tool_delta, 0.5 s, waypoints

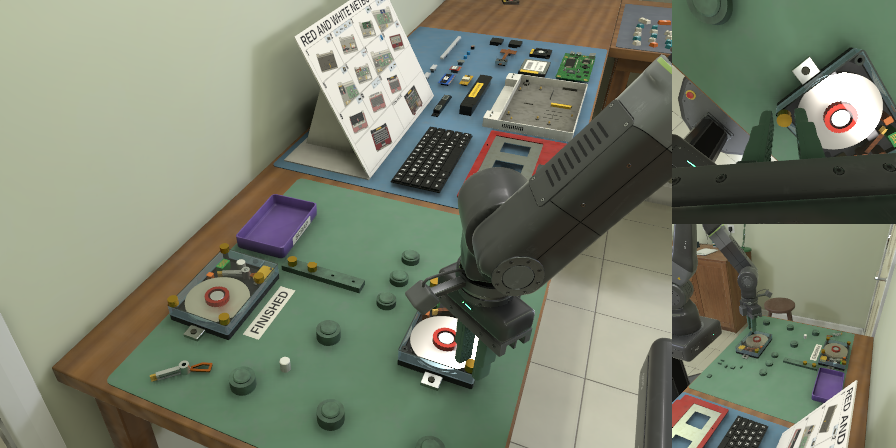R 159 571 489, 0 100 0, -52 0 86, 21. Base. Camera 616, -1 59 81, 100 2 0

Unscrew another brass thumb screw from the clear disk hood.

R500500500500500541479 B500500500
